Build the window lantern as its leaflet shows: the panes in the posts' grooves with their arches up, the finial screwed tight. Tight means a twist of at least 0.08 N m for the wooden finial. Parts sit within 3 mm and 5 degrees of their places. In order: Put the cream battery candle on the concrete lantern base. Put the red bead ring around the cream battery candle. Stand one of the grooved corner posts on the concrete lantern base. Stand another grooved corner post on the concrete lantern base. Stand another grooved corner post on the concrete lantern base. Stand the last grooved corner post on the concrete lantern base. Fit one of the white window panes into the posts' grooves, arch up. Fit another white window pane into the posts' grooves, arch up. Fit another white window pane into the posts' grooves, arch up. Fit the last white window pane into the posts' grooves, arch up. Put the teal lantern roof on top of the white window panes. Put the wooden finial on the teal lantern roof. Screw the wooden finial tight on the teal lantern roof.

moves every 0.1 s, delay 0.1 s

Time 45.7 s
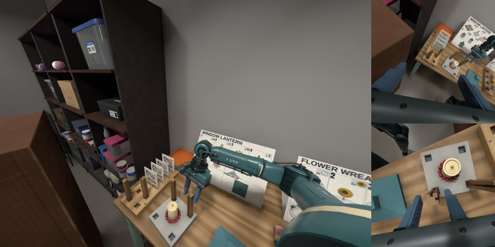C523 R503626340477594475427500569042e583581321 L383546299538563567592479468095e368564208 E474523

R504478509493511507500 L521534529503503502500
R504482510492513509500 L523536531503504503488
R504486510492514510500 L523538532503504503500
R504487511493514511500 L523537532503504502493
R503487512494514511500 L523537532503503502500
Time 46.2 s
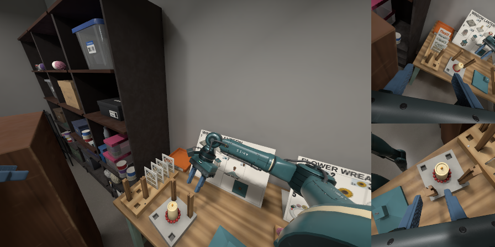C523 R505616345460587471442500581042e589578319 L393563312540562567591484462074e371572214 E474523

R503487512494514511500 L523537532503503502492
R504487512494514511500 L523537532503503502500
R504488512495515512500 L523537532503504502493
R504491513496515512500 L523537532504504503500
R504494513496514512500 L523537532504503503491
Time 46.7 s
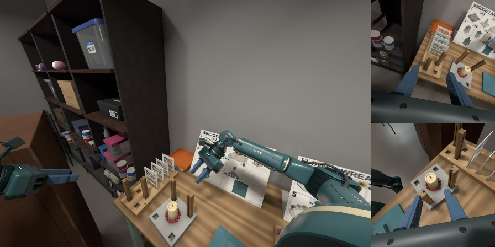C523 R507609352434572478468500595042e597576313 L407584331542560568588490454053e376583225 E474523

R505497513497513511500 L523537531503503502500
R505500512498512510500 L523537531503503502500
R503501509499509508500 L522538532503503502500
R502502506499505505500 L522537532503503502500
R501501503500502502500 L521535530503503502500
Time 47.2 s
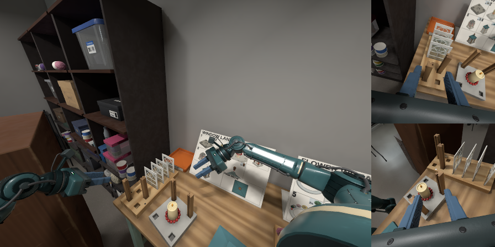C523 R509608357420559489487500599042e603575307 L418602346544558569586496449044e386592237 E474523

L519531527503503502500
L513523519503502501500
L508514512502501501500
L503507505
L501502502
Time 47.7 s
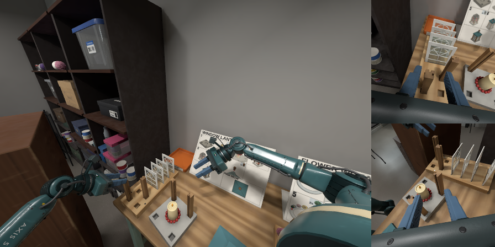C523 R509608358419557491489500599042e604575307 L426617358546556569583500445044e395596246 E474523

hold
L500499500
hold
hold
hold
L499499500
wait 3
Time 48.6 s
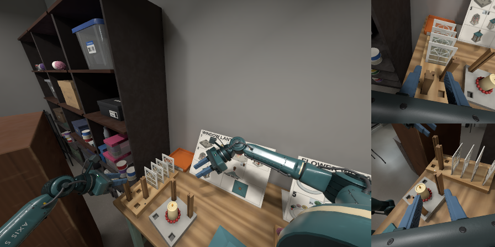C523 R509608358419558491489500599042e604575307 L426616358545556569583501445044e395596246 E474523

L501505503
L502511506500500500496
L504518508
L504522509
L504520508
L503514506
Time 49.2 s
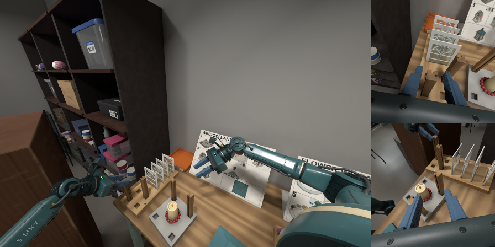C523 R509608358419558491489500599042e604575307 L427622361545556569583500445040e398598249 E474523

L502508502
L501503500
hold
L500500500499500500469
hold
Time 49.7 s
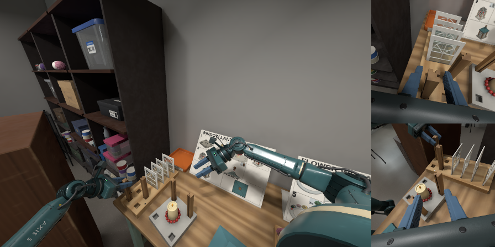C523 R509608358419558491489500599042e604575307 L428627363545556569583501445040e400599250 E474523

hold
hold
hold
hold
L500499500
L500494500
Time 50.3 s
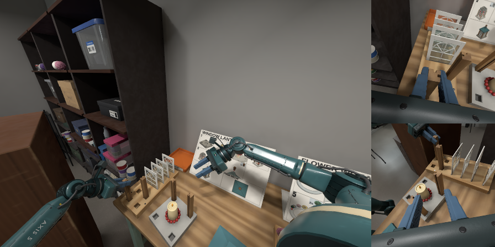C523 R509609358419558491489500599042e604575307 L428627363545557569583500445019e400598250 E474523

L500488500
L500479500
L500473500
L499475500
L500483500
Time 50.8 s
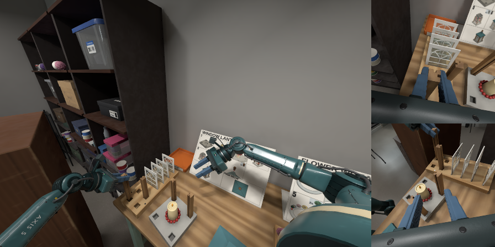C523 R509608358419557491489500599042e604575307 L428618363545557569583500445019e398596251 E474523

L500491500
hold
hold
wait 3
L501501500
hold
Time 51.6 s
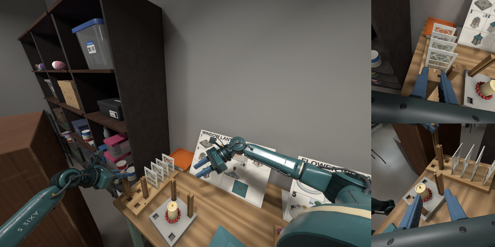C523 R509608358419558491489500599042e604575307 L428614363545557569583500445019e397594251 E474523

hold
hold
L505501497500501500500
L512501494e503507496
L523501488500503500500
L533500482500504500500
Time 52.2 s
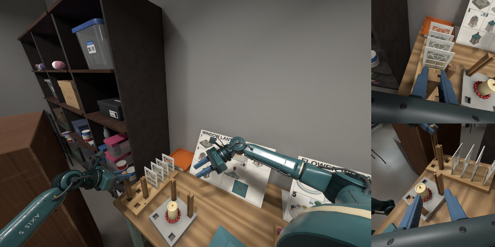C523 R509609358419558491489500599042e604575307 L432615361546557568583500444019e397595250 E474523

R500500500 L541500478500505500500
L545502476500506500500
L546503475500506499500
L545504475500506499500
L541506477500505500500
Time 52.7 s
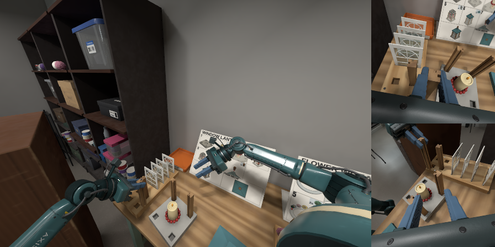C523 R509608358419558491489500599042e604575307 L451616351552557564578500437019e399601246 E474523

L535508481500505500500
L523509488
L511508495
L503506498
L500504500
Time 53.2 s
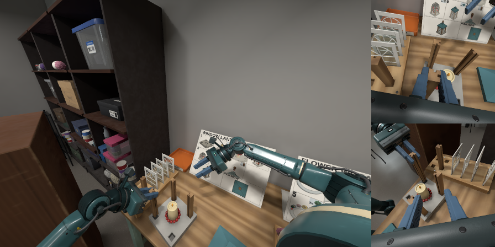C523 R509608358419557491489500599042e604575307 L467620343556557561574500432019e403605244 E474523

hold
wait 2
L500502500
L500505500
L500507500
L500508500
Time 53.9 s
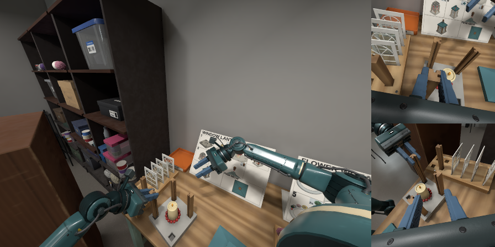C523 R509608358419558491489500599042e604575307 L467621343556556561574500432019e403606243 E474523

L500508500
L500509500
L500508500
L500508500
L500505500
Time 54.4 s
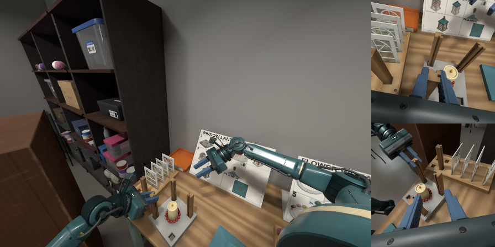C523 R509608358419558491489500599042e604575307 L467626343556557561574500432019e404607242 E474523

hold
hold
L500500500500500500523
hold
hold
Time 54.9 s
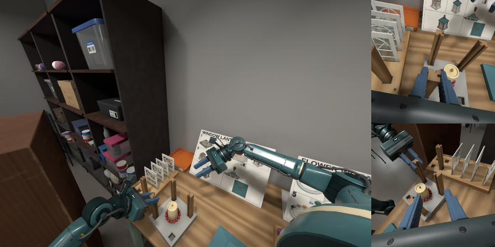C523 R509608358419558491489500599042e604575307 L467627343556557561574500432025e404607242 E474523

hold
hold
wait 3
L497495497
L494488495
L488478499500499500500
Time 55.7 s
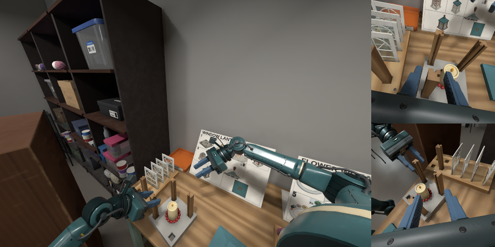C523 R509608358419558491489500599042e604575307 L466627342556557561573500432042e403607242 E474523

L484471507500497500500
L476474523500494500500
L471484536500492500500
L469495541500492500500
L471500538500493500500
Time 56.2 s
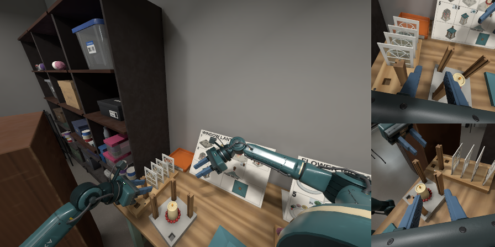C523 R509608358419557491489500599042e604575307 L458615348552556564578500437042e400601247 E474523

L478504528500494500500
L487505518
L494504508501498501500
hold
hold
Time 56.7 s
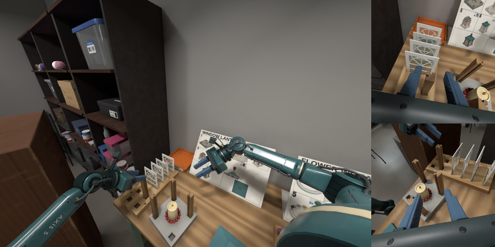C523 R509609358419558491489500599042e604575307 L446616363545556569583500445042e403598253 E474523

hold
L501506502
L502512504499500499500
L504518505
L505521506500500499494
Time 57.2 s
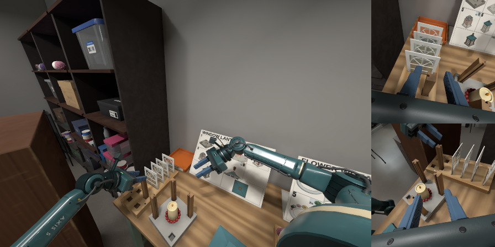C523 R509608358419558491489500599042e604575307 L447619363545556569584500445042e404599253 E474523

L505520506
L503515505
L501508503
hold
hold
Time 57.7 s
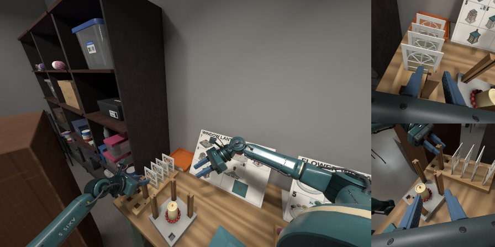C523 R509609358419558491489500599042e604575307 L448627366546556569583500445036e408600255 E474523

L500499500500500500473
hold
hold
hold
hold
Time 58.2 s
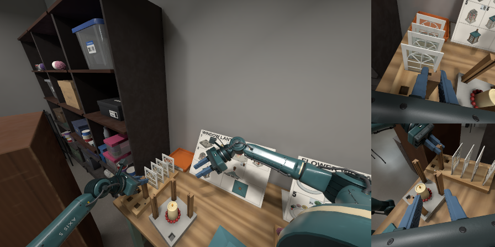C523 R509608358419558491489500599042e604575307 L448627366546556569583500445020e408600255 E474523

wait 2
L500495500
L500488500
L500478500
L500473500
L500475500
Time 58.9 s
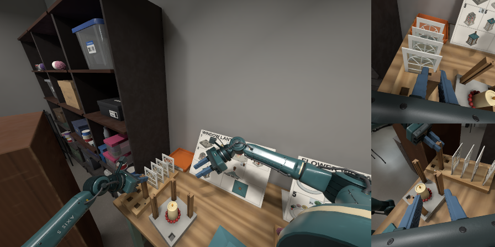C523 R509608358419557491489500599042e604575307 L448622366546556569583499445019e407599255 E474523

L500483500
L500491500
hold
hold
hold
L501495499500501500500
